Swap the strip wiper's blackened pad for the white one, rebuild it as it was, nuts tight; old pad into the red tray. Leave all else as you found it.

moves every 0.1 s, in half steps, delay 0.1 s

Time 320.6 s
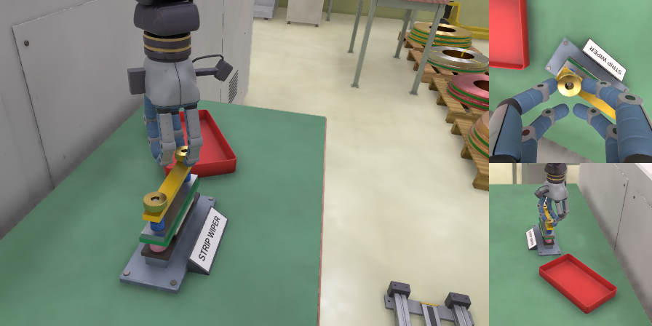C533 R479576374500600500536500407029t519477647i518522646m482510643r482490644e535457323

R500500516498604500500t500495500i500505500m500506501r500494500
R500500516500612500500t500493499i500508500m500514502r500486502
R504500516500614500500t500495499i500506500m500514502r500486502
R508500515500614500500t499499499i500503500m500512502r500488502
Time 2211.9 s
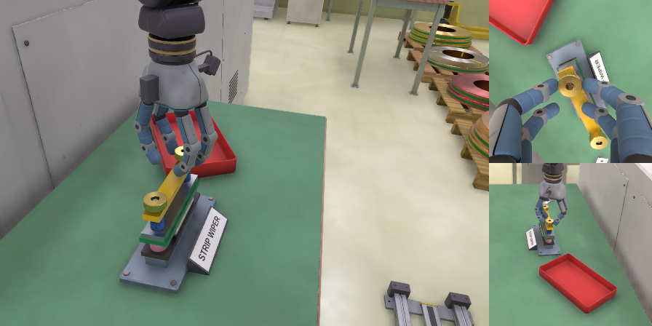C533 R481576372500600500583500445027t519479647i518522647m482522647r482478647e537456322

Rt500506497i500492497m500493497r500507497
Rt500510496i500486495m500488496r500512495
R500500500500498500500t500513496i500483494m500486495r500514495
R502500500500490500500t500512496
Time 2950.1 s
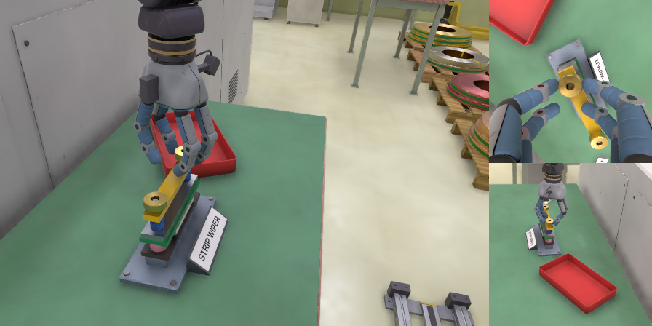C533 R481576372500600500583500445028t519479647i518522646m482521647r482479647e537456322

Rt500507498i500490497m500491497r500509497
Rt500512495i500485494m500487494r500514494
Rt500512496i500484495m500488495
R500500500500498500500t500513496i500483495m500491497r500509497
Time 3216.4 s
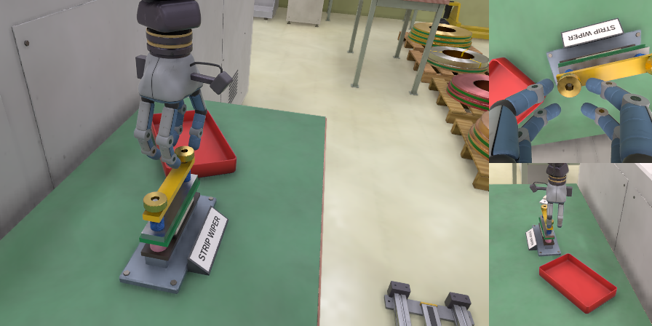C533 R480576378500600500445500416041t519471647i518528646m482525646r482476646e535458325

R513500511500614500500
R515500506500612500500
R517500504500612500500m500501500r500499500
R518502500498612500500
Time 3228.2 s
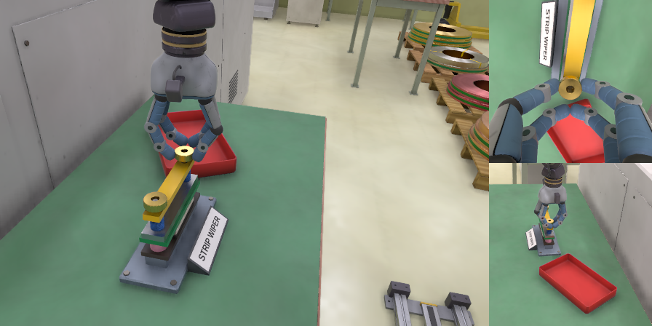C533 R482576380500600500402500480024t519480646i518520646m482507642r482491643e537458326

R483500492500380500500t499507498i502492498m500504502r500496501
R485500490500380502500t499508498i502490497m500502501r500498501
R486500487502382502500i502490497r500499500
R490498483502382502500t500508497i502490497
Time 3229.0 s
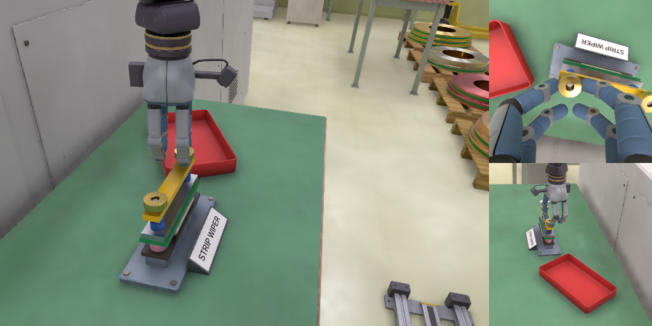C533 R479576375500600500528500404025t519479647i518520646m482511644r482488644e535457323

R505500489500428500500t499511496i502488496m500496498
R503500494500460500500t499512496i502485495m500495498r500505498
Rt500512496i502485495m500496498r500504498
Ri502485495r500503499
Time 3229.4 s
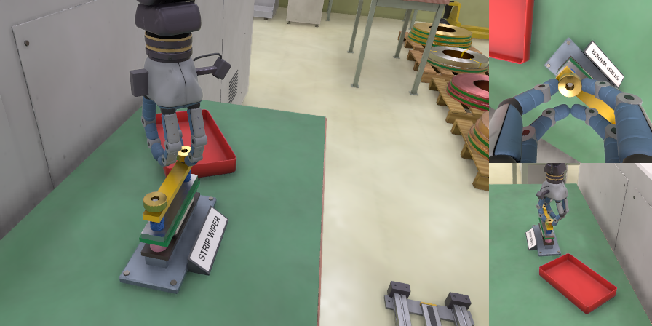C533 R480576373500600500558500418024t519480646i518520646m482506642r482492642e536457322

Ri502486496m500499500r500501500
Rt499509497i501490497
R500500500500506500500t500503499i500497499
R498500500500514500500t500499500i500501500m500500499r500500499
R498500502500528500500m500501500r500499500
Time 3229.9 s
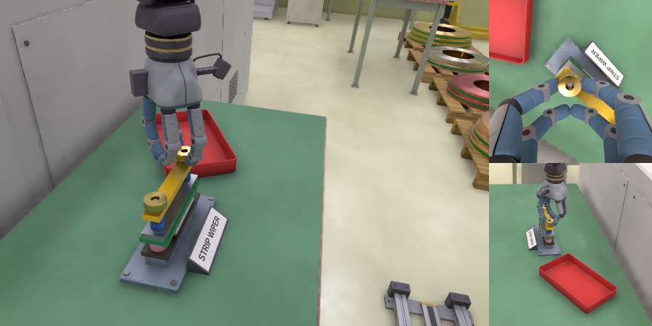C533 R479576373500600500554500416026t519479647i518521647m482507642r482492642e536457322

R497500506500544500500i500501500
R497500512500574500500t500499500i500501500m500502500r500498500
R498500516500600500500t500498499i500503499m500504500r500496500
R500500518498616500500t500493500i500507500m500512502r500488502
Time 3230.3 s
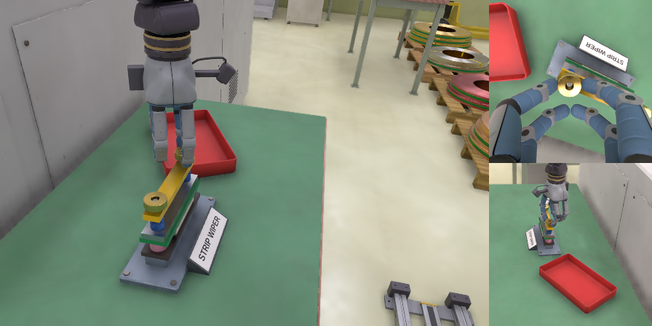C533 R479576375500600500509500400029t519477647i518522646m482508642r482490642e535458323

R502500518498618500500m500516503r500485503
R506500515500618500500t499497500i500504500m500515503r500486503
R510500515500618500500m500511503r500491503
R514500513498618500500r500495502
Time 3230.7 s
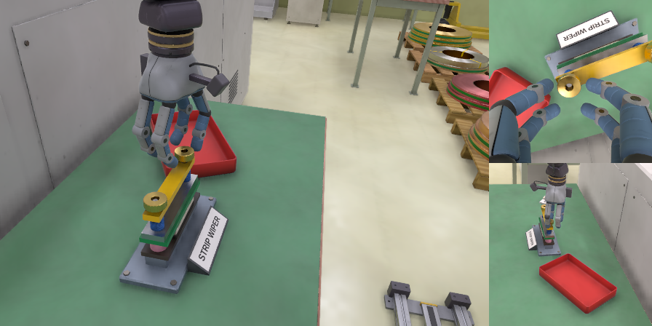C533 R480576378500600500441500419040t519471647i518528646m482523645r482476645e535458325

R515502510498618500500r500497501
R517500506500618498500
R519500504500618498500m500501500
R518500498498620500500
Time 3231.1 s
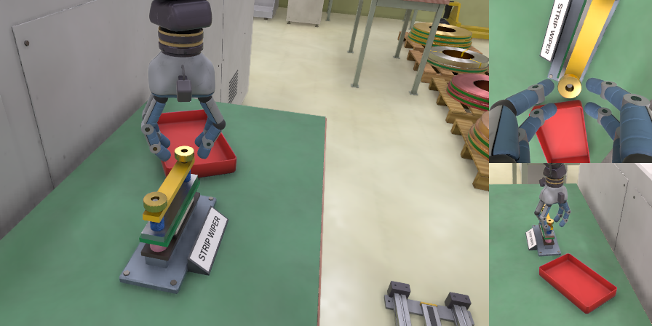C533 R483576380500600500400500499040t518472646i518528646m482527647r482472647e537458326

R518502496498620500500
R515500492500618500500
R513500488500618500500
R510498485500618500500
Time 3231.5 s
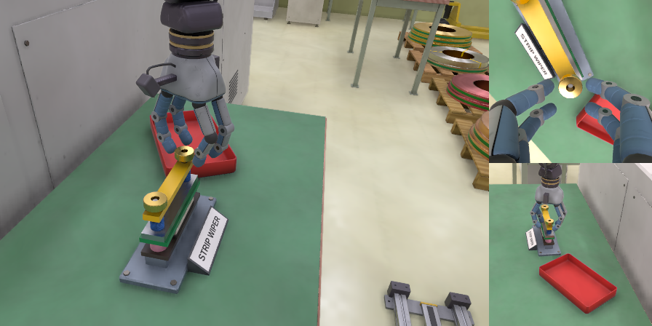C533 R486576379500600500432500574040t518472646i518528646m482528647r482472647e539456324

R508500485498610500500
R505500489498572500500
R502500498500530500500
hold
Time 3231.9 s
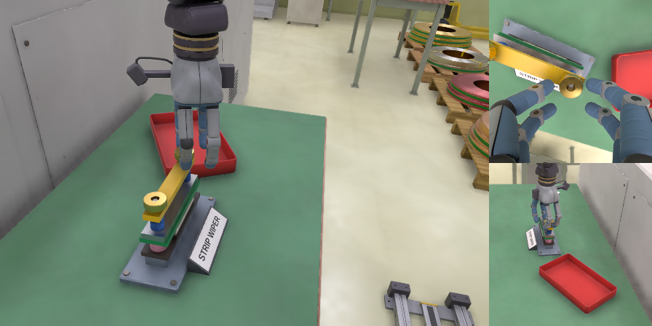C533 R488576377500600500479500598040t518472646i518528646m482528647r482472647e540455323

R500500500
Rt500501500i500499500m500498500r500502500
Rt500505500i500496500m500495500r500505500
Rt500508500i500492500
Rt500504500i500496500m500495500r500505500
Rt500504500i500496500m500495500r500505500
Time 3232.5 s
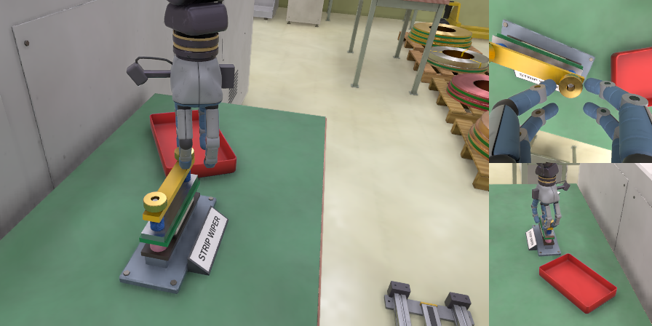C533 R488576377500600500479500598032t518476646i518525646m482524647r482476647e540455323

Rt500504500i500501500m500495500r500505500
Rt500503499i500496499m500497499r500504499
Rt500506498i500489497m500492497r500508497
Rt500510496i500483494m500487494r500513494
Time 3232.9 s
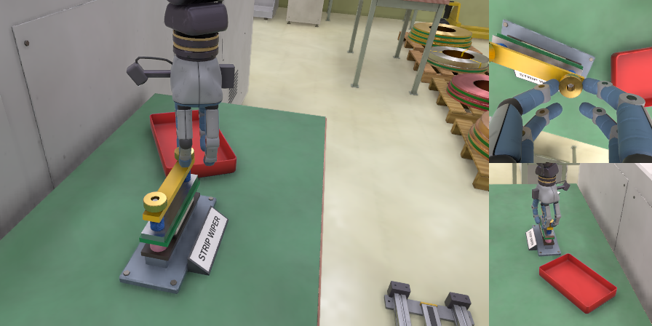C533 R488576377500600500479500598027t518480646i518523646m482519646r482481646e540455323

Rm500488495r500512495
Rt500512496i500483495m500490497r500509497
R500500502500490500500m500495499
R498500502500478500500
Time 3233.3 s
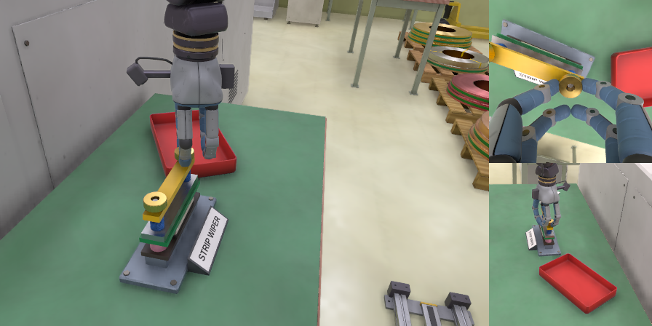C533 R488576377500600500478500598024t518481646i518521646m482507641r482493641e540455323

R499500506500458500500
R497500508500440500500
R493500511500418500500
R491500513500402500500t500510497i500484495m500499500r500501500
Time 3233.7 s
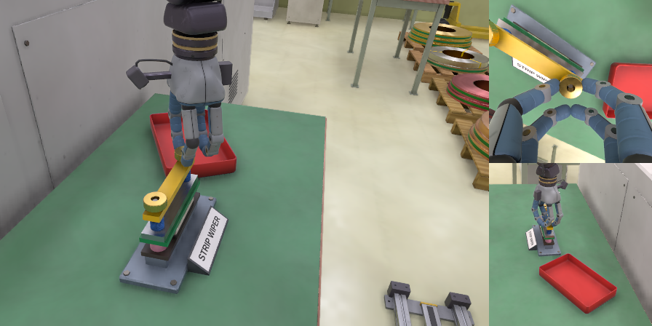C533 R487576378500600500454500589024t519481646i518521646m482506642r482493642e540456324

R487500512502394500500
R487500508502392500500i500485495m500500501
R485500506502392500500t499509497i500487495m500501500r500500501
R485500506500392500500t498508497i501489496m500502500r500498500
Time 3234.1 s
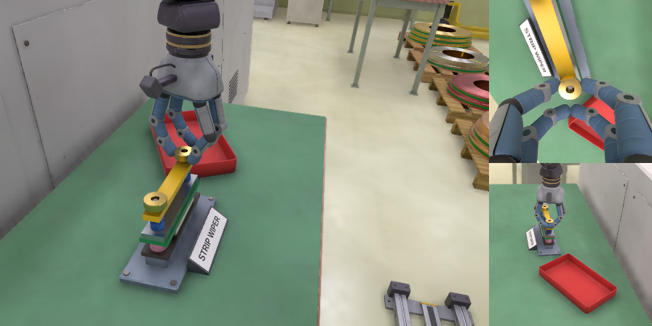C533 R484576380500600500404500529024t520480646i518520646m482507643r482493642e538457325

R484500502500392500500t498507498i501491497m500503501r500497501
R484500500502392502500i501492498m500503501r500497501
R485500494502390502500t499508497i501491497
R485498492502390502500t500511496i501487496m500498499r500502499
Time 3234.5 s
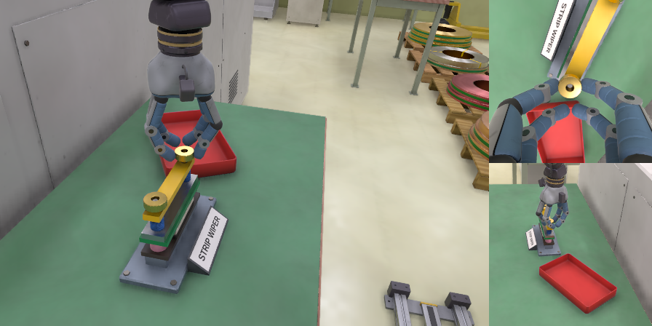C533 R482576380500600500410500456024t519480647i518520646m482510643r482490643e536458325

R487500489500392500500i501487495m500496498r500504498
R490500485500392500500t500512496i501485495m500495498r500505498
R492500485502392500500i501485495
R492498485502392502500t498511496i502486495
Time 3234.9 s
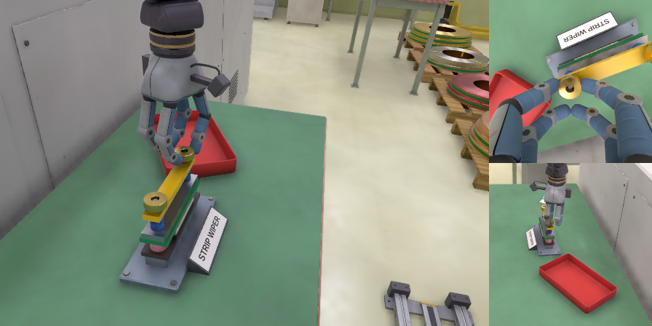C533 R479576377500600500465500406024t520480646i518520646m482507642r482493642e535458324

R500500482500392500500t498510496i502488496m500501500r500499500
R500500484500396500500i502488496m500500501r500501500
R502500486500412500500t499509497i502490497m500502501r500498501
R503500490500432500500t500511497i502487496m500499500r500501500
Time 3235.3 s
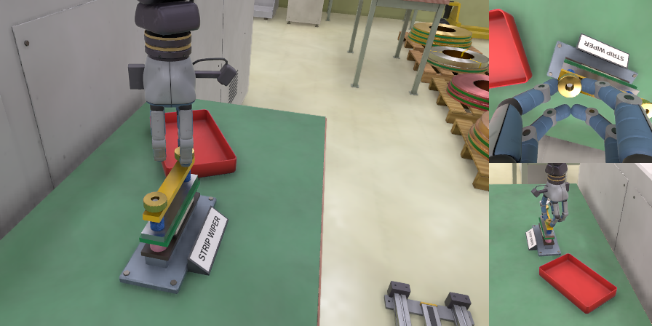C533 R479576374500600500537500407025t519479646i518520646m482508642r482493642e536457323

R501500494500460500500t500513496i502485495m500497499r500503499
Ri502485495
Rt499511496i502486495m500499499r500501499
Rt499509497i502488496m500501500r500499500
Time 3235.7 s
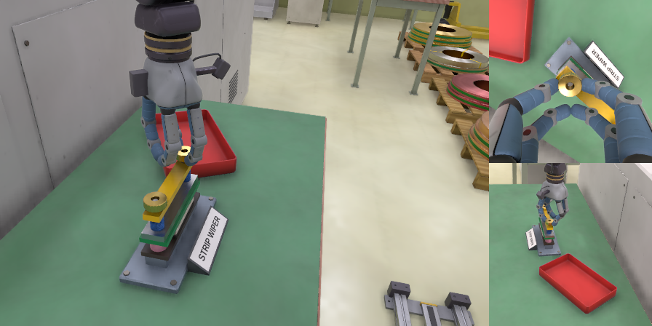C533 R480576373500600500558500418024t519480647i518520646m482507642r482493642e536457322

Rt499506498i502492498r500498501
R500500500500506500500t500502499i501497499r500500501
R500500500500512500500t501500500i500501500r500501500
R498500502500526500500t501500500r500500499
R497500506500544500500t500500499i500501500m500501500
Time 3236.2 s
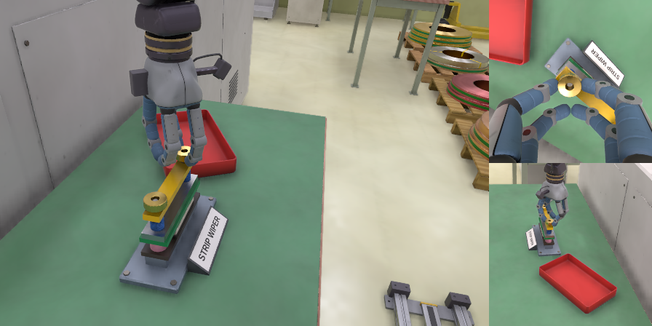C533 R480576373500600500553500415027t519478647i518521646m482508642r482492643e536457322

R497500510500574500500t500500499i500501500r500498500
R498500514498600500500t500498500i500503500m500503501r500497501
R500500516498614500500t500494500i500507500m500511502r500489502
R502500518500616500500t499492500i500507500m500516503r500484503
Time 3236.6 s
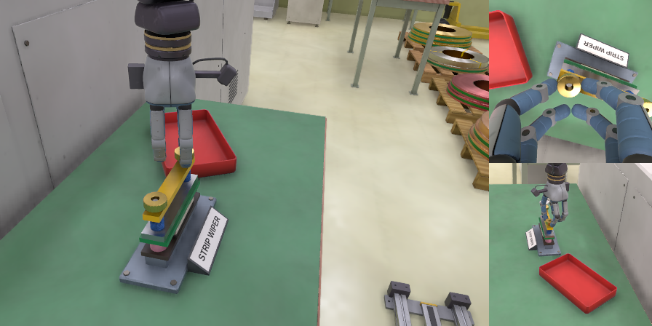C533 R479576376500600500499500400031t519476647i518523646m482510643r482491643e535458324

R506500517500616500500t499494500i500504500m500515503r500485503
R510500515498616500500t500499500m500511502r500489502
R512500513498616500500t500502500
R513500511500616500500r500497501
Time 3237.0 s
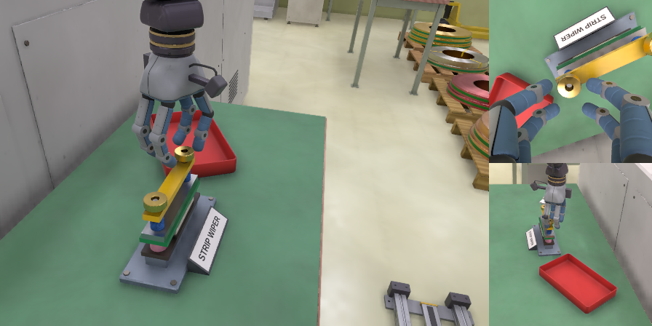C533 R480576379500600500427500432042t518470647i518528646m482526646r482475646e536458325

R515502506500616498500r500498501
R519500504498616500500
R518500500498616500500
R518500498500616500500
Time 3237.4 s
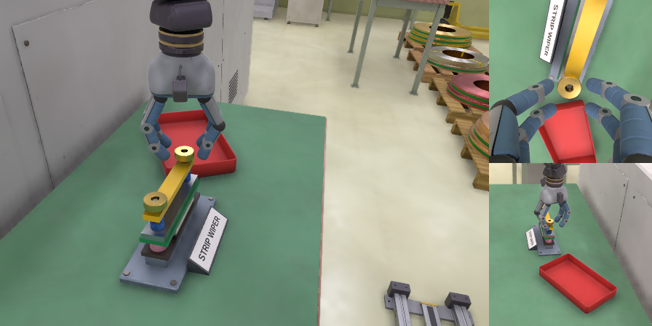C533 R484576380500600500400500506040t518472647i518528646m482527646r482472647e538457326

R515502492500616498500
R515500490498616500500
R511500487498616500500
R508500485500616500500
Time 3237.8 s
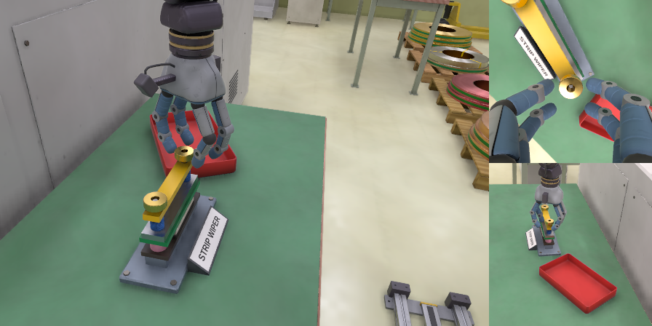C533 R487576379500600500436500577040t518472647i518528646m482527646r482472647e539456324

R506500483500616500500
R504500483498616500500
R498500482498616500500
R494500483498616500500
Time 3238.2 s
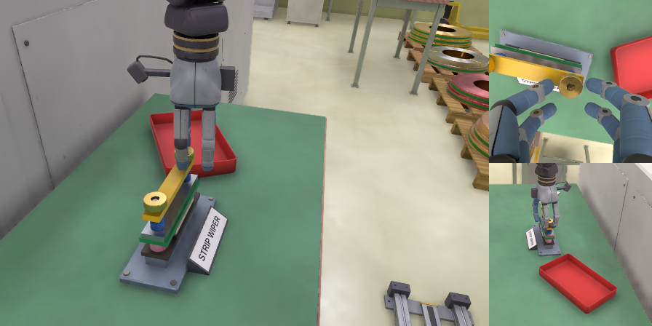C533 R488576375500600500512500599040t518472647i518528646m482527646r482472647e540455322

R492500485500616500500
R490500487500616498500
R486500487498614498500
R483500492498616500500
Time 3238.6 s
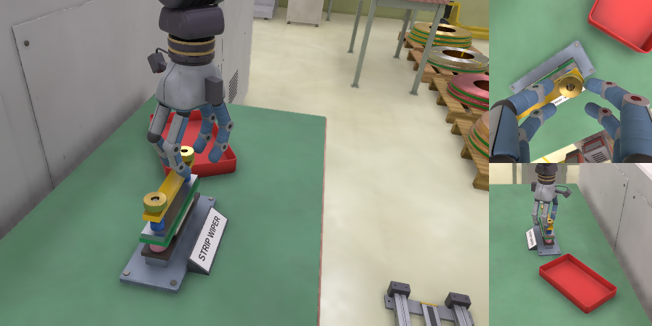C533 R486576372500600500580500560040t518472647i518528646m482527646r482472647e539455321

R483500496500616500500
R482500498500616500500
R482500502498616500500
R484500504498608500500
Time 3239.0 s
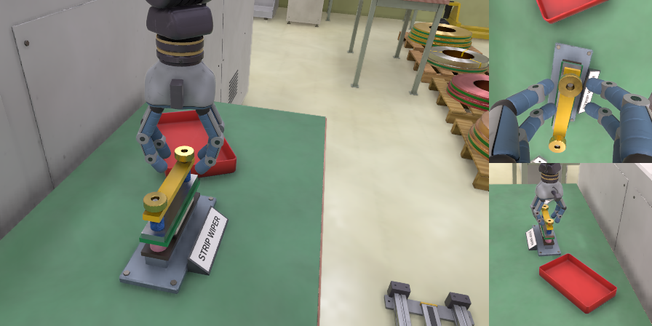C533 R483576371500600500600500493040t518472647i518528646m482527646r482472647e538455321

R490500503500570500500
R496500500500530500500
hold
hold
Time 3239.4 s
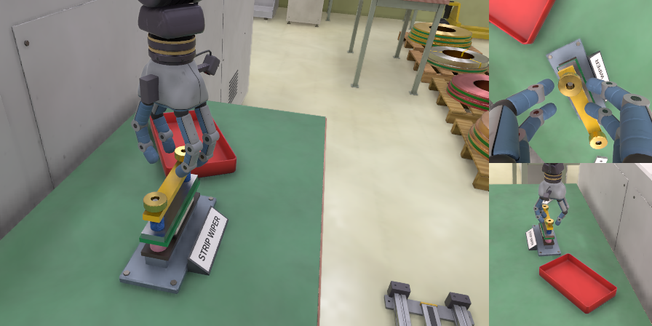C533 R481576372500600500583500444040t518472647i518528646m482527646r482472647e537456321

Rt500502500i500498500m500499501r500502500
Rt500505500i500495500m500496501r500505500
Ri500492500r500505500
Rt500505500i500495500m500495500r500505500
Rt500505500i500495500m500494500r500505500
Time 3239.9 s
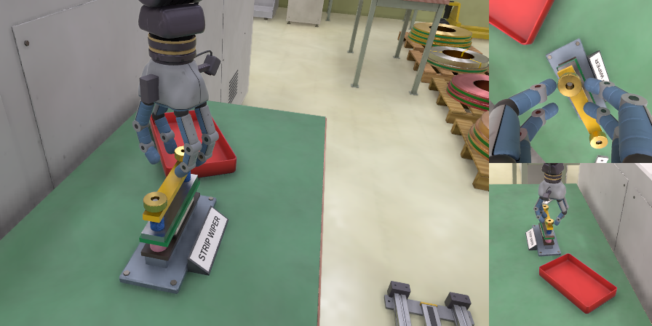C533 R481576372500600500583500444032t518476647i518524647m482525647r482476647e537456321

Rt500505500i500496500m500494500r500505500
Rt500503499i500495499m500495499r500504499
Rt500506497i500489496m500491496r500509496
Rt500511496i500483494m500486494r500514494
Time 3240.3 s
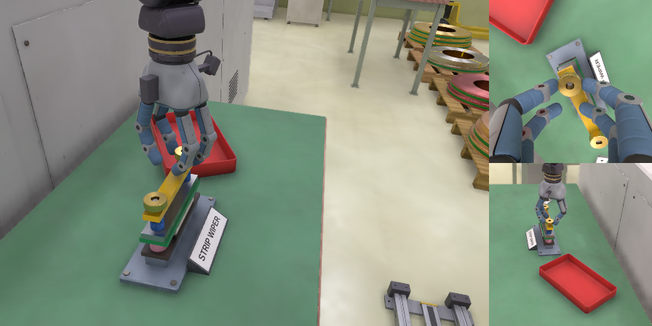C533 R481576372500600500583500445026t518479647i518521647m482518647r482481646e537456321

Rt500511496
R500500500500498500500t500512496i500483494m500491497r500509497
R502500500500490500500i500483494
R502500500500478500500
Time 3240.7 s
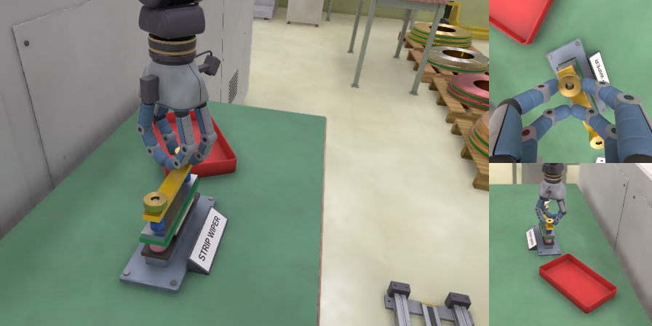C533 R481576372500600500584500446024t518480646i518520646m482506642r482493642e537456322

R506500497500460500500
R508500497502440500500
R514500498502414500500
R516500500502394500500
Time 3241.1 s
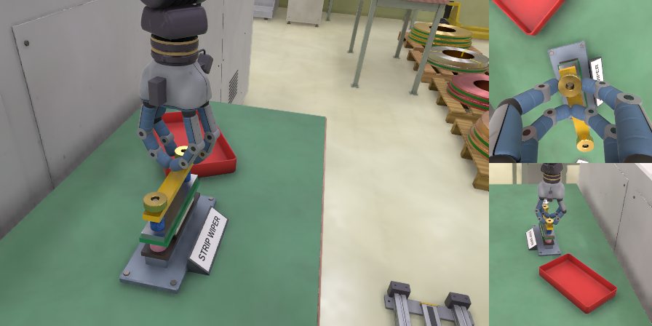C533 R482576371500600500597500475024t519480646i518520646m482506642r482493642e538455321

R516500502500382500500
R517500504500380500500
R515498508500380500500
R512498513502382502500
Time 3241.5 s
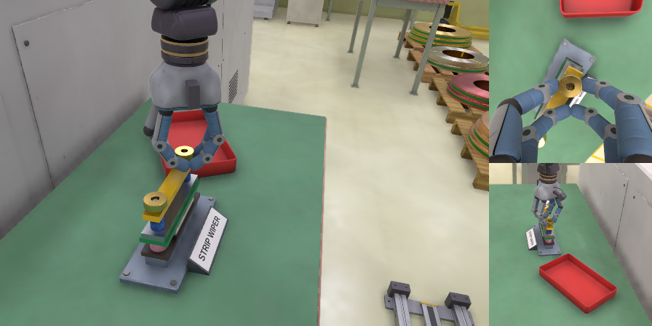C533 R486576372500600500585500553024t519480646i518520646m482506642r482493642e540455321

R510500515500382502500t499510497i500483494m500499499r500502500
R506500517500380500500i501483494m500499500r500501500
R504500518502380500500t499509497i501484495
R500500516502380500500i501485495m500499500
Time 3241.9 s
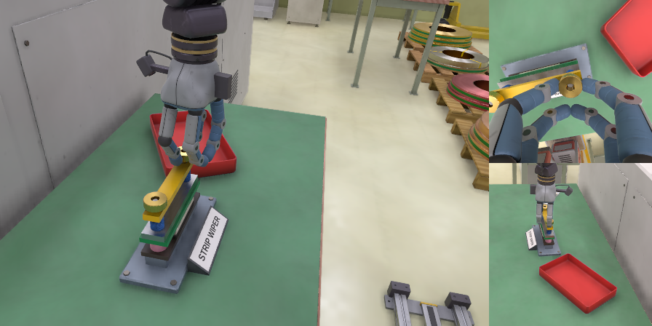C533 R487576375500600500519500598024t519480646i518520646m482507642r482493642e540455323

R500500516500380500500t499508497i501486495m500501500r500499500
R496500517500380500500t499507498i501487496r500498501
R491500513500382500500i501488496m500502501r500498501
R489500513502382500500i501488496r500498501
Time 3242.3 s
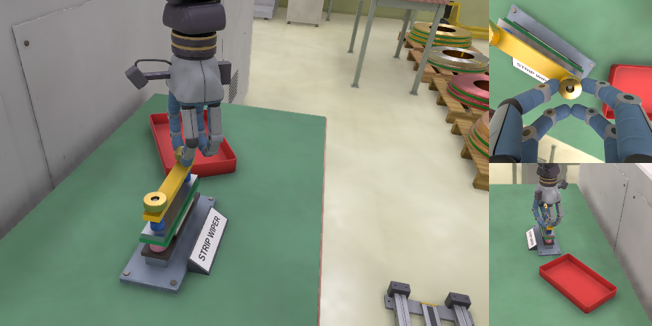C533 R487576378500600500449500586024t519480646i518520646m482508643r482492642e539456324

R485500508502380500500t500507498i501488496
R485500508502380500500i501488496m500501500
R482500504500380500500t500506498i501490497m500503501r500497501
R482500498500380500500i501490497m500502501r500498501
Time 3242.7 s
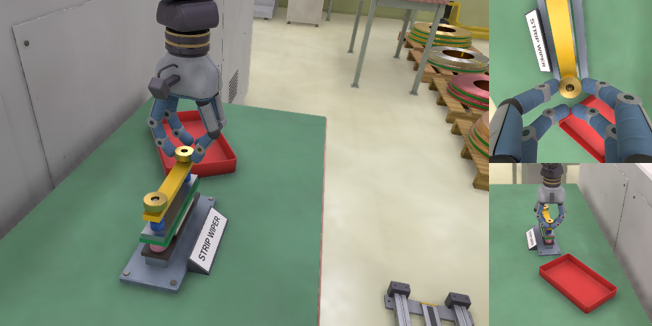C533 R484576380500600500401500511024t519480647i518520647m482509643r482491643e537458326

R481500496500382502500i501490497m500501500r500499500
R485500492500382502500t499508497i501488496m500498499r500502499
R485498490502382502500i501488496r500503499
R486500487502380500500t499510497i501487496m500497499r500503499
